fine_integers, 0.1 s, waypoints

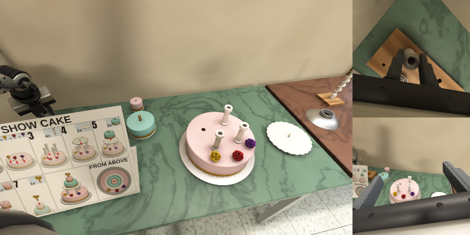R 259 -308 556, 76 63 -16, 65 -73 22, 110. L 393 650 122, 18 29 -94, 86 -52 0, 27. Base. Head 18 46. Camera 116 25 579, 66 21 -72, 31 -95 0
25853,-30787,55632,-19618,-9681,-18107,11000,39255,64961,12223,-25598,-14419,-4484,2713,0,0,0,3147,8061

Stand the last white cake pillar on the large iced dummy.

25898,-30710,55740,-19620,-9677,-18106,11000,39255,64961,12823,-25620,-14279,-4502,1691,-100,0,0,2989,7952
